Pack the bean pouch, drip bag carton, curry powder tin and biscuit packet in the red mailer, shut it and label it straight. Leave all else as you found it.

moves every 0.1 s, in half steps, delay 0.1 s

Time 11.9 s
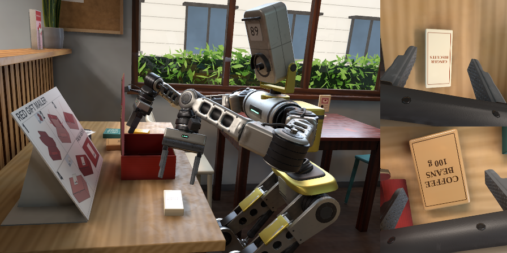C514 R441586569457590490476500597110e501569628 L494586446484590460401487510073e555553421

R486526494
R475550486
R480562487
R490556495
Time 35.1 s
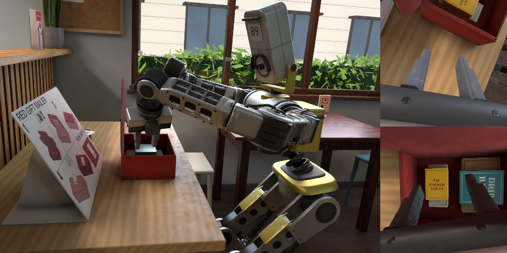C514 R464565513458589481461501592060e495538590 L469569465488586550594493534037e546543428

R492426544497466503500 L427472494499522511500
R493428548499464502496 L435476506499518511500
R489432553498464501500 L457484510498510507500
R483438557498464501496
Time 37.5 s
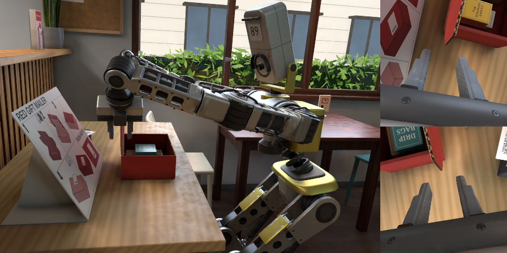C514 R436563567509585448401500484036e496544614 L453563465490585552598500519037e527538448

R505514455 L493516542500502500500
R507512458 L494514537500502500500
R505508476 L495508526
hold
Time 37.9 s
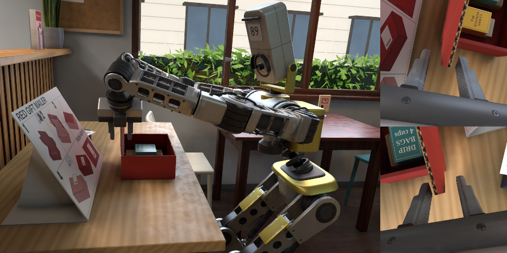C514 R438566558509585448401500483036e495546612 L452566473491585552599500517037e526539448

R500500500
R500500500498500501464 L499500498500502500463
hold
R498500501500500500500 L500500500500500500500
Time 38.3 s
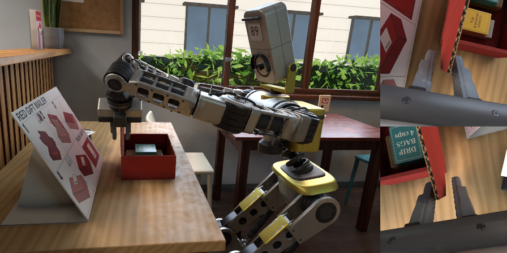C514 R438566558508585447401500484009e495547612 L452566473491585552599500516010e526540448

R498500501
R500500500500502500500 L501500502500498500500
R504500501500510500500 L504500501500490500500
R509500502500520500500 L509500504500480500500
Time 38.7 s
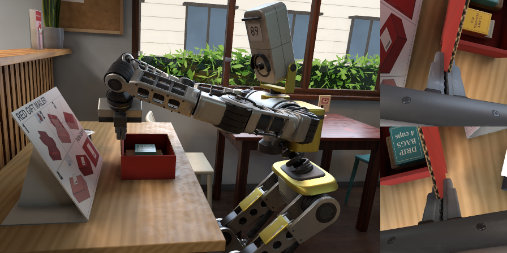C514 R438566558508585447401500485002e495547612 L452566473490585552598500518002e526540448

R515500500500530500500 L514500504500472500500e540498451
R516500499500536500500 L516500506500466500500
R518500499500538500500 L517500508502462499500
R518500497500538500500 L517498510502462499500
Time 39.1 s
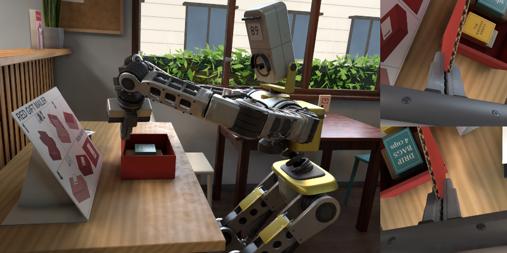C514 R441566558496585447400500508002e497551622 L455566474479585548592501539002e534540438

R518500497500538500500 L518498511502462499500
R519500494500538500500 L516498512502462499500
R519500492501538498500 L514498513501460498500
R516500491501538498500 L515498514501460498500
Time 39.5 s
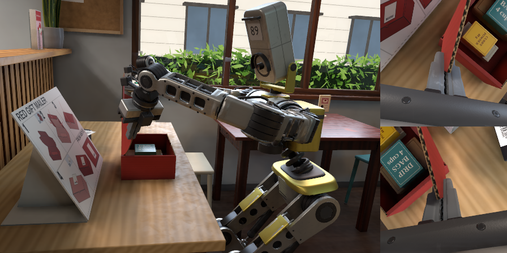C514 R445566557480584450407499536002e500553630 L459566476466585541577501564002e542539431

R516500491500538500500 L513500515500462500500
R516500491500538500500 L511500516500462500500
R516500489500538500500 L511498516500462500500
R515500487500540500500 L509498516500462500500
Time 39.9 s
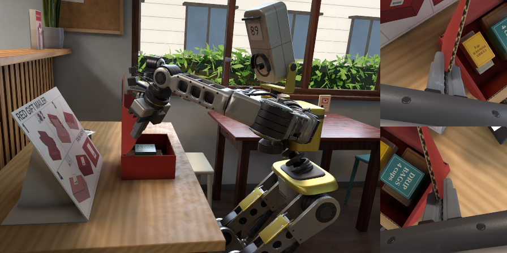C514 R448566555467584458421500561002e501552633 L461566479455585529555501583002e546537428

R514500485501540498500 L507500517499462498500
R512500484501538498500 L508500519501462498500e495476512
R512500484500536500500 L506500519500462500500
R510500485500538500500 L506500519500462500500
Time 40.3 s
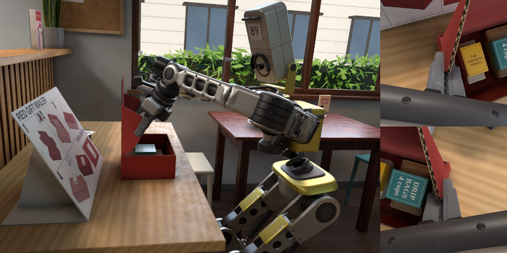C514 R451566552457585469442500581002e500550630 L463566483449585515529500596002e547533430

R510500483499538498500 L503500518500462500500
R508500483500538500500 L501500518500462500500
R510500483499536502500 L501500518501462502500
R510502483498536507500 L503502518500464506500
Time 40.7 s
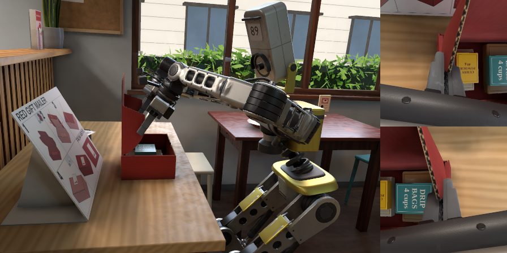C514 R453566549449584482467500594002e498548624 L464566487446584500500500600002e543529434

R513508486496532514500 L507508517500468515500
R516512489494524521500 L511512516498474521500
R519516494494516529500 L516516512496484528500e504496499
R520520498493508533500 L519520507496492535500e510502491
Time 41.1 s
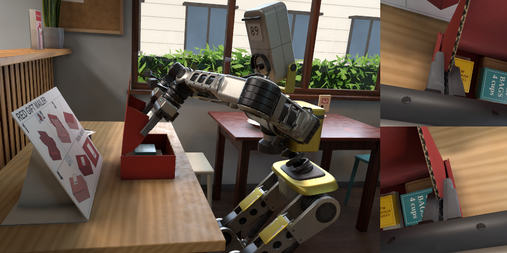C514 R456568546437577492488501599002e497547619 L465568490437577486479500598002e540526438

R519524501494502535500 L518524503494498537500
R517526501496500535500 L518526503494500535500
R515526502496500535500 L516526504495500533500
R515524502495500533500 L513526502495500533500
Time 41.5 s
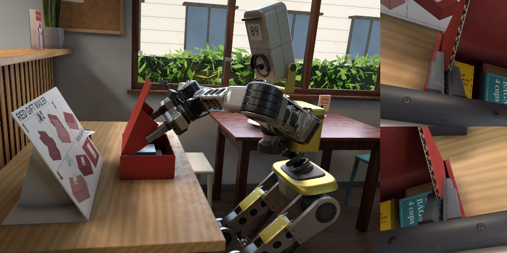C514 R460573546418556490490503599002e497552623 L469573491419556482477498597002e542529435

R511522503496500530500e502518506 L511524503496500528500e491518498
R509520502497500524500e501506502 L509520502497500524500e487520504
R504512501498500513500e501498502 L505512503498500513500
R502504499499500504500
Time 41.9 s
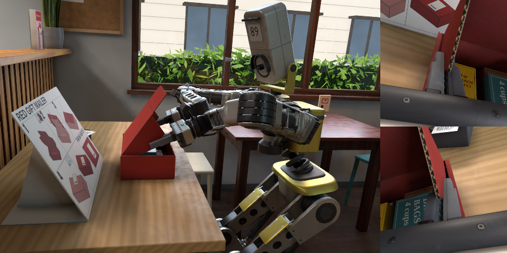C514 R462577547408538488489504599002e498556624 L471577491409538481478496597002e539534435

hold
R499500498
L500500500500500500516
hold
hold
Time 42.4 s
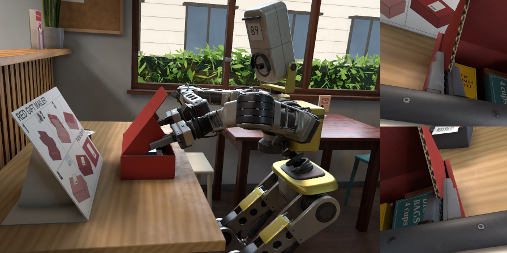C514 R462577547408537488489504599002e498556624 L471578491409537481478496597014e538534436

hold
L502500501501500498500
L515502502502500493500
L530504502501502489500
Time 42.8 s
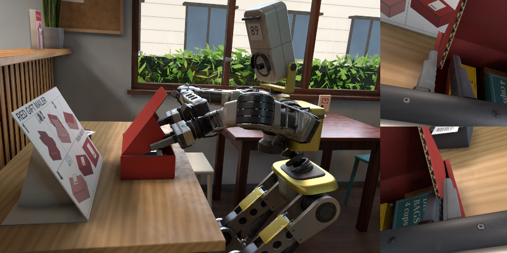C514 R462577547408538489489504599002e498556624 L472578492410538481478496597018e538534436

L540504503501502483500
L543504504504500478500
L538502501505498476500
L532500495504500472500
